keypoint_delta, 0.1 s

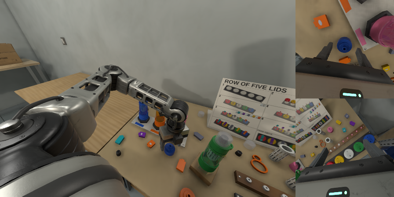R 551 168 -40, 41 87 29, 59 0 -81, 110. L 106 433 262, 0 100 0, 96 0 27, 73. Base. Head 44 33. Camera 1277, 0 55 83, 100 0 0

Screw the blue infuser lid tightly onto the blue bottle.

R500500500 L499525500 B500500500
